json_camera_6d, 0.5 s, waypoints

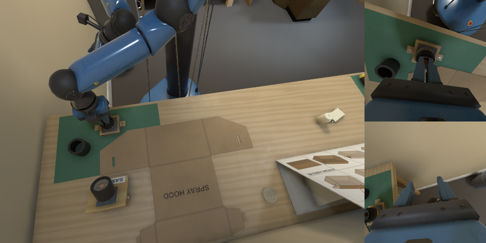R -350 -243 641, -77 27 58, -5 -93 36, 59. L -289 -6 614, -5 37 93, 96 -24 14, 11. Base. Camera 649, 5 -37 -93
{"right": {"position": [-0.350, -0.243, 0.641], "rotation": [-0.634, -0.250, -0.732, -0.052, -0.930, 0.364], "gripper": 0.059}, "left": {"position": [-0.289, -0.006, 0.614], "rotation": [-0.272, -0.899, 0.345, 0.961, -0.236, 0.143], "gripper": 0.011}, "base": [0.000, 0.000, 0.000]}

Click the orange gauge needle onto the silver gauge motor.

{"right": {"position": [-0.350, -0.243, 0.641], "rotation": [-0.633, -0.247, -0.734, -0.066, -0.927, 0.369], "gripper": 0.059}, "left": {"position": [-0.289, -0.006, 0.614], "rotation": [-0.265, -0.900, 0.347, 0.963, -0.226, 0.148], "gripper": 0.026}, "base": [0.000, 0.000, -0.001]}
